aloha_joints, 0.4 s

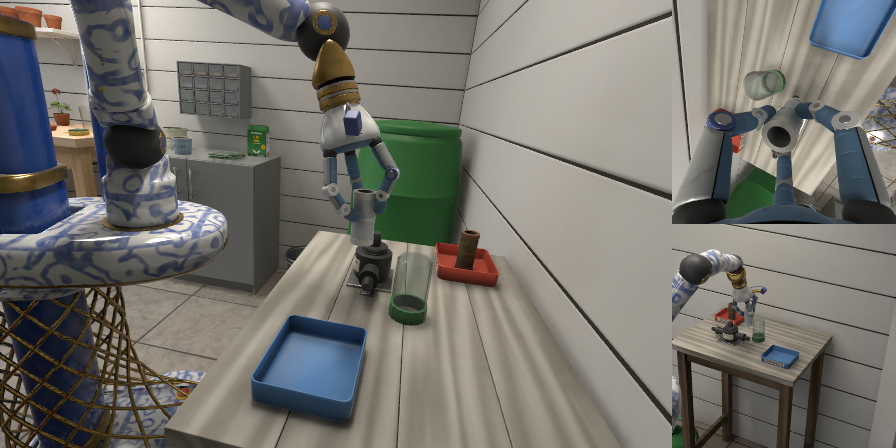R joints 89 33 72 102 -46 52 -146, 480 -309 1005, 29 -22 -93, -76 54 -36, 29, tips 0 -19 145, 20 11 146, -22 13 146. Torso joints 485. Camera 348 -800 1150, 17 93 -32, 99 -15 7
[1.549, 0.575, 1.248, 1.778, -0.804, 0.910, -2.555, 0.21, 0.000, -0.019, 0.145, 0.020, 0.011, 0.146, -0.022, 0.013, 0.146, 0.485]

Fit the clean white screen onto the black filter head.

[1.400, 0.627, 1.286, 1.762, -0.820, 0.960, -2.548, 0.10, 0.000, 0.000, 0.135, -0.008, -0.002, 0.129, 0.008, -0.002, 0.128, 0.486]
